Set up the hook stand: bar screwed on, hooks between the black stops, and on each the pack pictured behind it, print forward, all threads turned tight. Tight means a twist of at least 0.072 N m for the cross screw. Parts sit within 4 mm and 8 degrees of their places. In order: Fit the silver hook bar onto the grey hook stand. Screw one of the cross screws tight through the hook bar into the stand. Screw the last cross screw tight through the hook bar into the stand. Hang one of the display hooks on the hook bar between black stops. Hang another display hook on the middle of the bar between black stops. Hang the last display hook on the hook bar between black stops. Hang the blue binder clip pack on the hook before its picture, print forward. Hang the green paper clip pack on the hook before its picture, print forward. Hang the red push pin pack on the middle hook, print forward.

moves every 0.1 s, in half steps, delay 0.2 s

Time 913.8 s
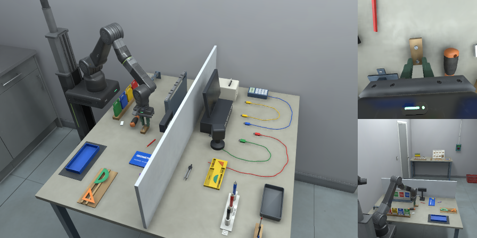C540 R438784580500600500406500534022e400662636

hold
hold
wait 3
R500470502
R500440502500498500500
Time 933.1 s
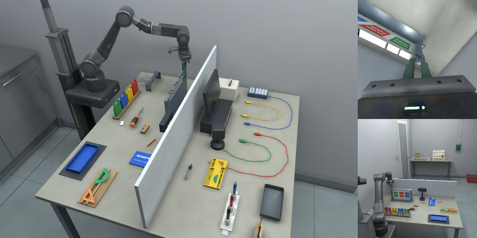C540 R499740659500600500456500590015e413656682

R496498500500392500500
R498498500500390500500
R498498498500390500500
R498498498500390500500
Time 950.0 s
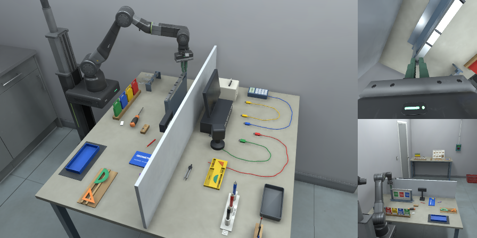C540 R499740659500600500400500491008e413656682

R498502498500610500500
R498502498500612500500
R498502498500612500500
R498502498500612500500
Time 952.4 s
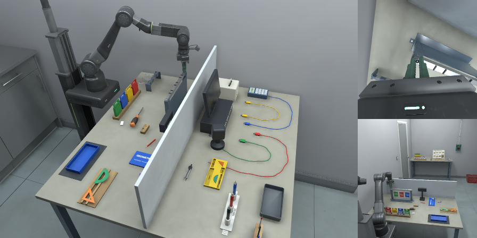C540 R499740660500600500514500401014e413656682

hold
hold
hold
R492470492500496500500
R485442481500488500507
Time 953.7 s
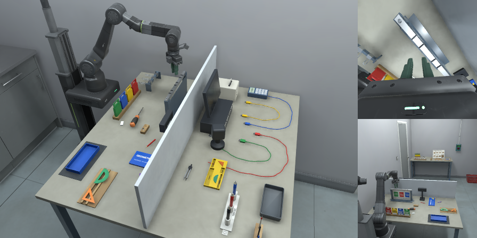C540 R481732635500600501565500424021e399647671

R439508418500444500500
R439508418500444500500
R437508418500444500500
R437508418498444500500
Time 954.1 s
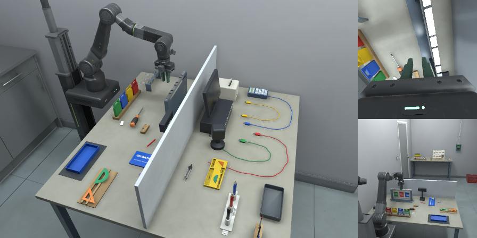C540 R468734616500600501591500458021e394645663

R439510418498444500500
R439512420500444502500
R439518420500442502500
R441526422498440500500
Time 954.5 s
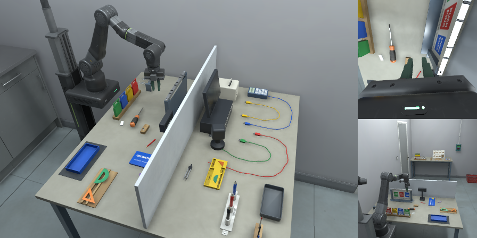C540 R454737598500600501600500499021e390646655

R445540428498440500500
R450556434500440500500
R460570446500442500500
R467582459498446500500
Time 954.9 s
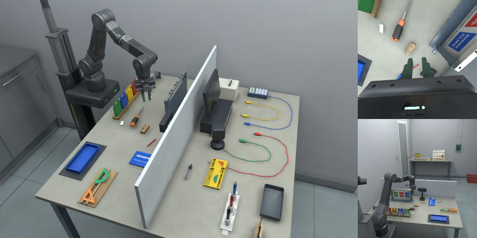C540 R442744581500600501590500543021e389649645

R475590471498454500500
R483594483498460500500
R492582492498468500500
R498562500500478500500
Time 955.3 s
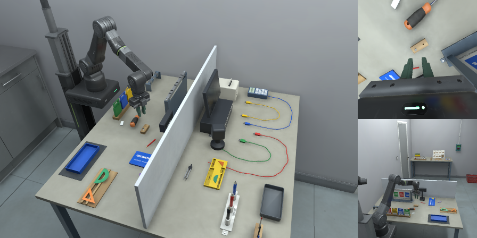C540 R435763572500600501568500574021e393656636

R500532502500490500500
hold
hold
hold
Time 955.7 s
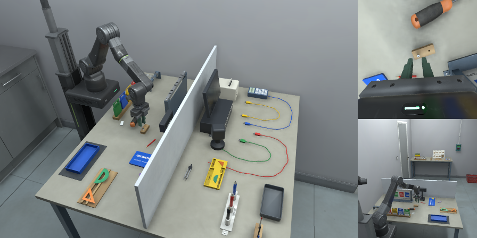C540 R435775571499600500557500582021e395660633

hold
hold
R500498504
R500498506
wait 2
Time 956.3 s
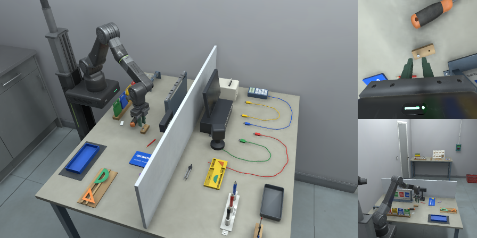C540 R435775571500600500557500582021e395660634

hold
R500516504
R502534504
R502534502
R500524502
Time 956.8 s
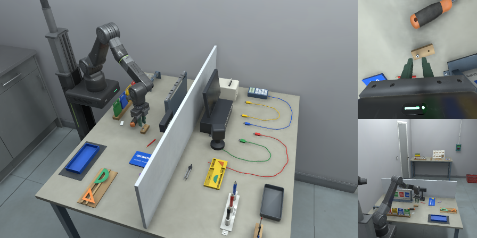C540 R435777572500600500557500582021e397662632

R498520504
R498516504
R498508502
hold
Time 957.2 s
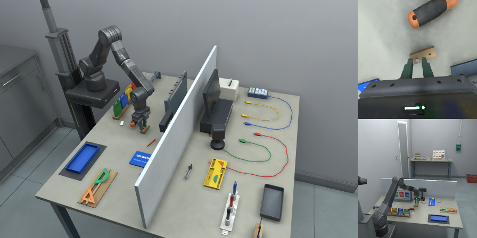C540 R435783572499600500557500582021e398664631

hold
R500498502500500500478
hold
hold
hold
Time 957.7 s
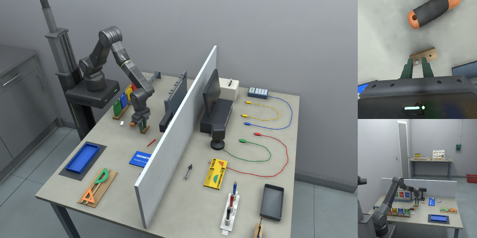C540 R435784572499600500557500582021e399664631

hold
hold
hold
hold
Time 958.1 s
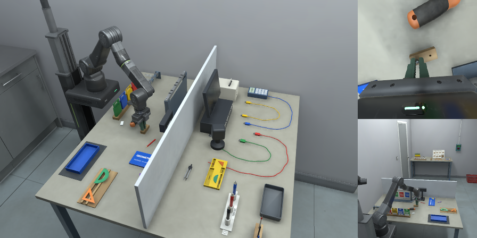C540 R435784572499600500557500582008e399664631

R500472502
R500442502500494500500
R498418502500472500500
R498408502500448500500
R498398502500434500500
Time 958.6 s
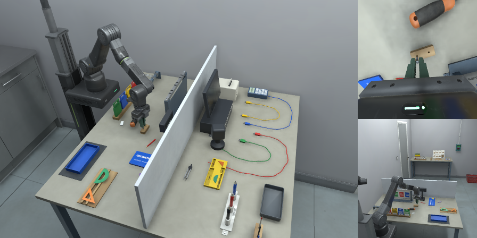C540 R435774572500600500549500587008e395659634

R500394504500428500500
R502392504500422500500
R506394504500416500500
R516402509500408500500
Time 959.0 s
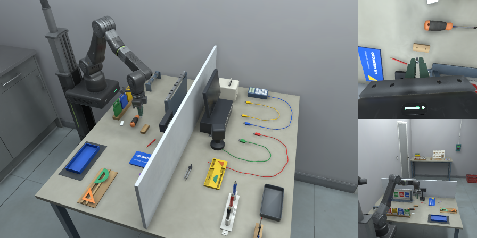C540 R435751572500600500497500600008e389651641

R526414513500400500500
R537432517500398500500
R545452522500396500500
R553470524500396500500
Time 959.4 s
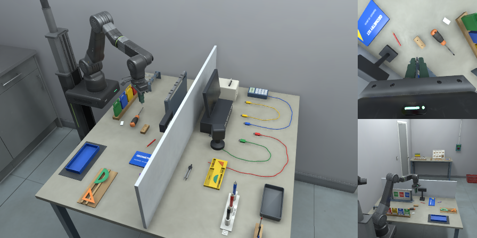C540 R441732574499600500431500572008e387648645

R559482526500396498500
R563492526500396498500
R565498528500396500500
R567502530500396500500
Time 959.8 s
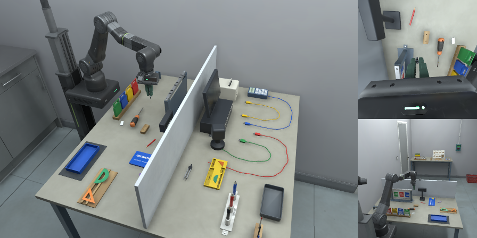C540 R454728579500600500400500501008e393651647

R567502530500400498500
R561510528500426498500
R551518522500454498500
R530514513500478500500
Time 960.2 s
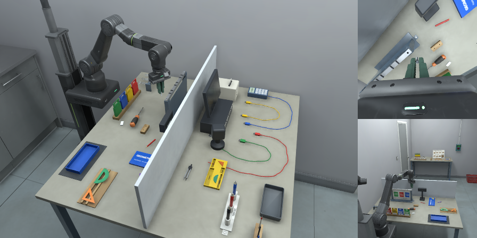C540 R469729585500600500423500436008e402656648

hold
hold
R496498502500500498500
hold
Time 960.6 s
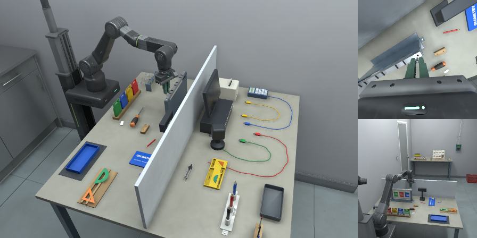C540 R473731586500600500430500429008e405658648

hold
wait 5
R498508500
R496518498
R496520498
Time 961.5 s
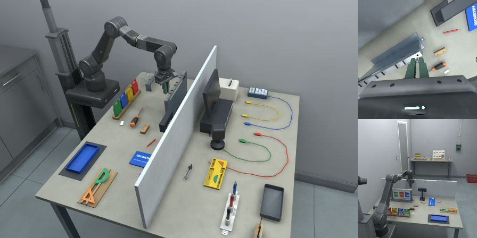C540 R473732586500600500430500429008e404658648

R498516502
R500516502
R500518502
R498520502
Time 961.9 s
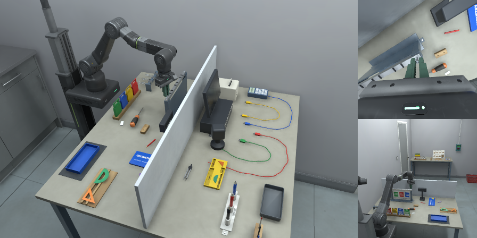C540 R473736586500600500430500429008e405659647

R498518504
R498510504
hold
hold
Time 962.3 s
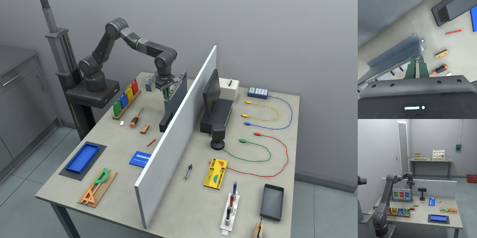C540 R473740586500600500430500429008e406660647

hold
R498498500500544500500
R498498500500586500500
R498498500500600500500
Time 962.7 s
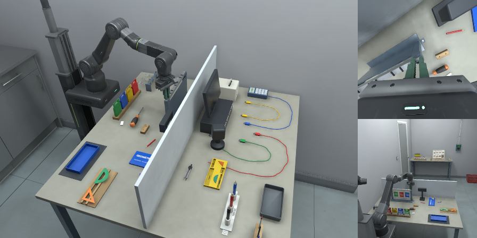C540 R473740586500600500421500439008e406660647

R498498500500602500500
R498498500500602500500
R498496500500602500500
R500496500500604502500
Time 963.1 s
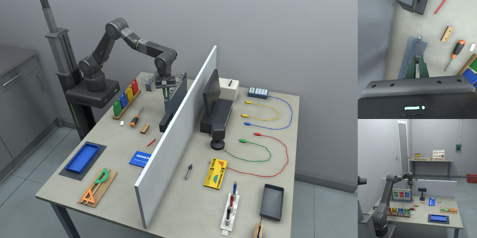C540 R473740586500600500401500511008e406660647

R500496500500604500500
R500496500498602500500
R500496500498602500500
R500496500500602500500
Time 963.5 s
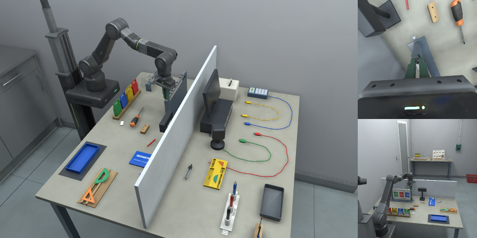C540 R472740586499600500437499578008e406660647

R502496500500602498500
R502496498498602500500
R502496498498602500500
R502496498498602498500
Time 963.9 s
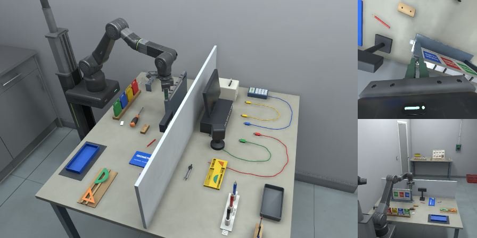C540 R472740587499600501510499599008e406660647

R502496498498604498500
R502496498498604498500
R502496496498602498500
R500496496498602500500
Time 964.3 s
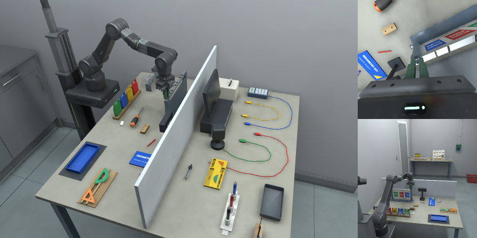C540 R472740587499600501577500563008e406660647

R500496496498602500500
R500496496496602500500
R500496496496602500500
R500496496498602500500
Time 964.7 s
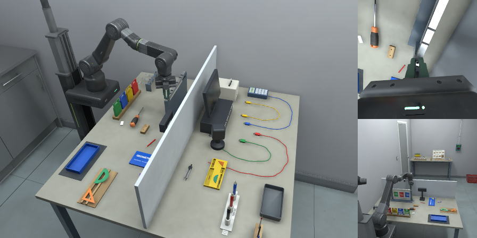C540 R473740587499600501600501491008e406660647

R498496496498604498500
R498496496498604500500
R498496496498602500500
R498496496498602500500
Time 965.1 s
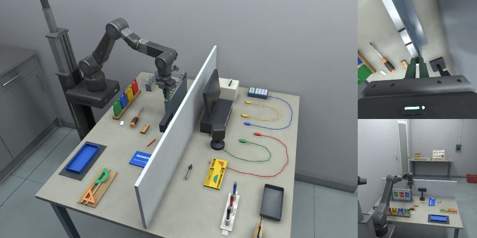C540 R473740587500600501564501423008e406660647

R498496498498602500500
R498496498498602500500
R496496498498596500510
R496496498498560500507
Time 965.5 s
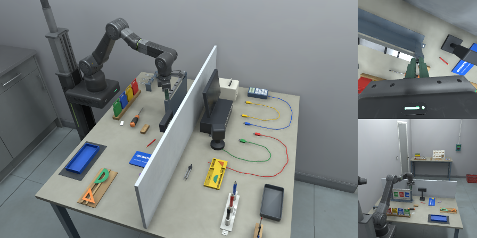C540 R473740587500600501492501400008e406660647

hold
hold
hold
R500500502500500500500
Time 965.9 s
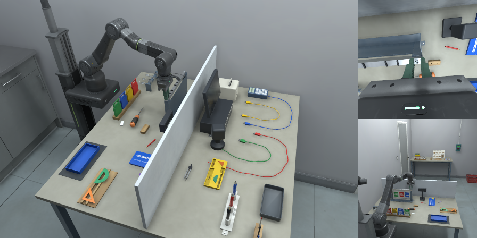C540 R473740586500600500466500406015e406660647

R500500504500492500500
R500500504500454500500
R498498502500412500500
R498498502500394500500
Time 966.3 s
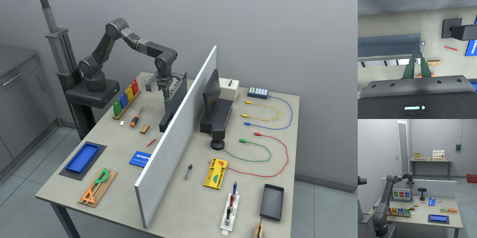C540 R473740586500600500480500402015e406660647

R498498502500392500500
R498498502500390500500
R498498502500390500500
R498498502500390500500
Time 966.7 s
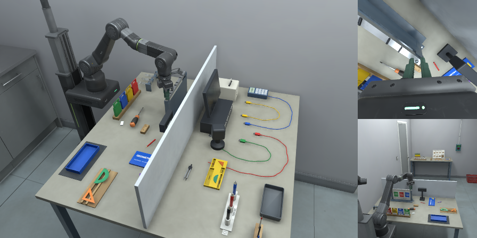C540 R473740586500600500558500419015e406660647

R498498502500390500500
R500498502500392500500
R500498502500392500500
R498498502500390500500
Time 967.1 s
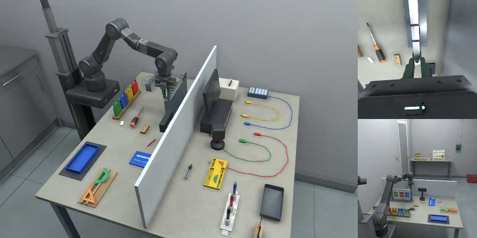C540 R473740586500600500599500488015e406660647

R498498502500390500500
R498498502500390500500
R498498502500390500500
R498498502500392500500
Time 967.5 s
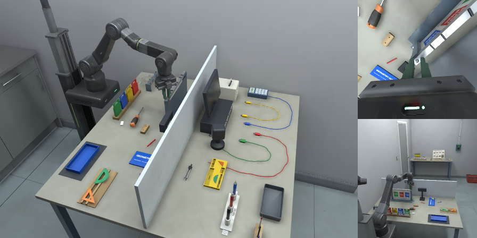C540 R473740586500600500575500566015e406660647

R498498502500392500500
R498500502500390500500
R498498502500390500500
R498498500500390500500
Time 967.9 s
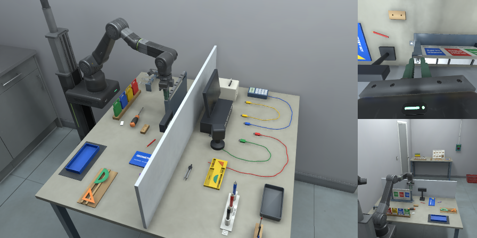C540 R473740586500600500502500600015e406660647

R498498500500390500500
R498498502500392500500
R500498502500392500500
R500498502500390500500
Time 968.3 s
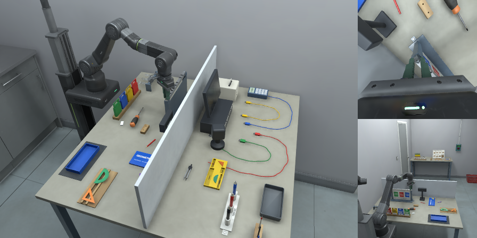C540 R473740586500600500428500569015e406660647

R498500502500390500500
R498498502500390500500
R498498502500390498500
R498498502500392498500
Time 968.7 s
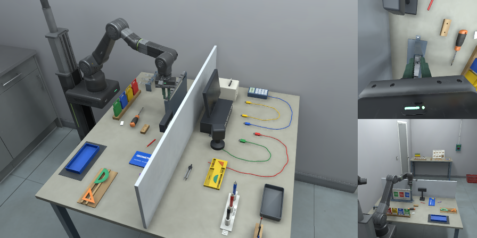C540 R473740586499600500400499492015e406660647

R498498502500400500500
R500498502500436500500
hold
R498498502
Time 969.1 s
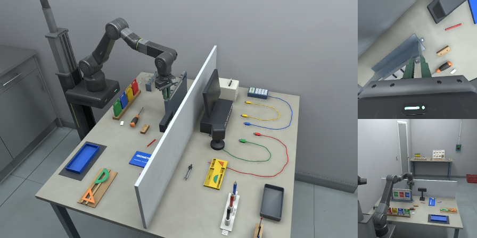C540 R473740586500600500427500431015e406660647

R498498502500500500500
R498498502
hold
hold
hold
R498498502500500500485
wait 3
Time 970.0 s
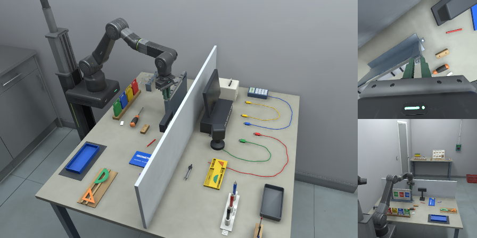C540 R473740586500600500429500430015e406660647

hold
hold
R498498502498526500500
R498498502498570500500
R498498502500598500500
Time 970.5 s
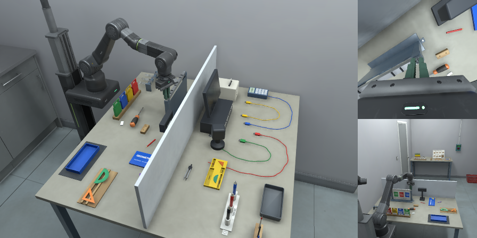C540 R473740586500600500427500432008e406660647

R498498502500608500500
R498498502500610500500
R500498502500608500500
R500498502500608500500
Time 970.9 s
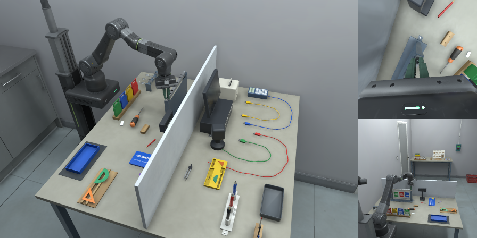C540 R473740586500600500400500499008e406660647

R500498502500610500500
R500498502500610500500
R500498500500610500500
R502498500500610500500
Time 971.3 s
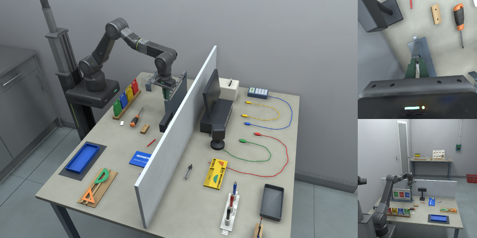C540 R472740586500600500432500573008e406660647

R502498500500610500500
R502498500498610500500
R502498500498608498500
R502498500498608498500
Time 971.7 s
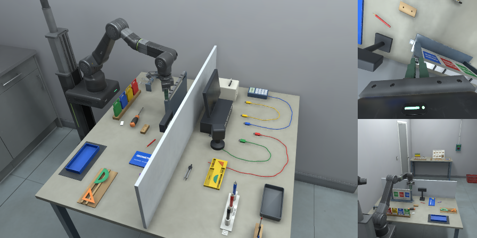C540 R472740587499600501509500600008e406660647

R502498498498610498500
R502498498498610498500
R502498498498610498500
R500498498498610500500
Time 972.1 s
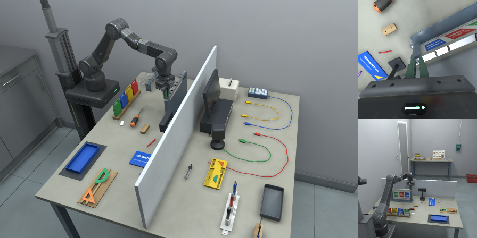C540 R472740587499600501579500561008e406660647

R500498498498610500500
R500498498498610498500
R500498498498610498500
R500498498498608500500
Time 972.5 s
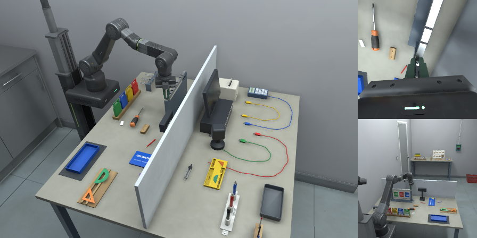C540 R473740587499600501598501482008e406660647

R498498498500608500500
R498498498498610500500
R498498498498610500500
R498498498498610500500
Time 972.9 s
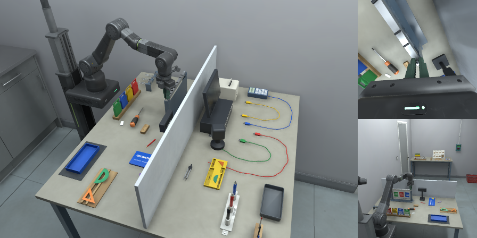C540 R473740587500600501553501415008e406660647

R498498498498610500500
R498498500498584500510
R498498500500540500507
hold
